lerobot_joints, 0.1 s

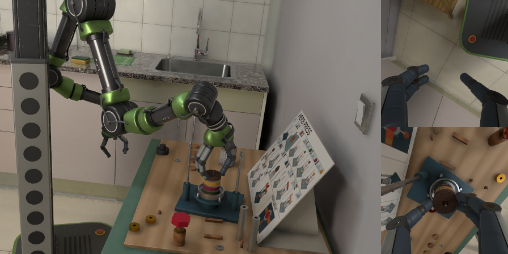R joints 56 20 102 35 -101 127, 413 -603 952, -3 -1 -100, -98 -18 3, 42, tips 0 -30 145, 12 29 147, -12 29 147. L joints 3 -29 100 0 -97 0, 232 227 641, 25 1 -97, -97 -4 -25, 59, tips 0 39 145, 12 -37 146, -12 -37 146. Torso joints 627. Base. Camera 5 -1633 1500, 28 89 -35, 96 -27 9
{"right_j1.pos": 55.7, "right_j2.pos": 20.1, "right_j3.pos": 101.7, "right_j4.pos": 35.4, "right_j5.pos": -101.3, "right_j6.pos": 127.4, "right_grip.pos": 34, "right_thumb_x.pos": 0.0, "right_thumb_y.pos": -30.5, "right_thumb_z.pos": 145.2, "right_index_x.pos": 11.5, "right_index_y.pos": 28.9, "right_index_z.pos": 146.6, "right_middle_x.pos": -11.5, "right_middle_y.pos": 29.1, "right_middle_z.pos": 146.8, "left_j1.pos": 2.6, "left_j2.pos": -28.6, "left_j3.pos": 99.6, "left_j4.pos": -0.1, "left_j5.pos": -96.7, "left_j6.pos": 0.2, "left_grip.pos": 47, "left_thumb_x.pos": 0.0, "left_thumb_y.pos": 39.2, "left_thumb_z.pos": 145.2, "left_index_x.pos": 11.5, "left_index_y.pos": -37.4, "left_index_z.pos": 146.5, "left_middle_x.pos": -11.5, "left_middle_y.pos": -37.4, "left_middle_z.pos": 146.5, "t1.pos": 627.0, "forward.pos": 0.0, "left.pos": 0.0, "turn_left.pos": 0.0}

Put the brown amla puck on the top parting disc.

{"right_j1.pos": 55.6, "right_j2.pos": 20.0, "right_j3.pos": 101.7, "right_j4.pos": 35.4, "right_j5.pos": -101.2, "right_j6.pos": 127.4, "right_grip.pos": 40, "right_thumb_x.pos": 0.0, "right_thumb_y.pos": -33.5, "right_thumb_z.pos": 145.2, "right_index_x.pos": 11.5, "right_index_y.pos": 33.6, "right_index_z.pos": 146.6, "right_middle_x.pos": -11.5, "right_middle_y.pos": 33.8, "right_middle_z.pos": 146.8, "left_j1.pos": 2.6, "left_j2.pos": -28.6, "left_j3.pos": 99.6, "left_j4.pos": -0.1, "left_j5.pos": -96.7, "left_j6.pos": 0.1, "left_grip.pos": 47, "left_thumb_x.pos": 0.0, "left_thumb_y.pos": 39.4, "left_thumb_z.pos": 145.2, "left_index_x.pos": 11.5, "left_index_y.pos": -37.8, "left_index_z.pos": 146.5, "left_middle_x.pos": -11.5, "left_middle_y.pos": -37.8, "left_middle_z.pos": 146.5, "t1.pos": 627.0, "forward.pos": -0.1, "left.pos": -0.1, "turn_left.pos": 0.0}
